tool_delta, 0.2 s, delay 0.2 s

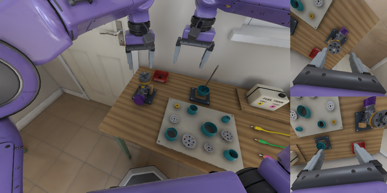R 177 244 391, 0 100 0, -94 0 35, 94. L -18 252 382, 0 100 0, -99 0 -13, 72. Base. Head -7 50. Camera 454, 0 77 64, 100 0 0

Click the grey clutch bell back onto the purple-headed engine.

R500500500 L517527461500500500522 B500500500
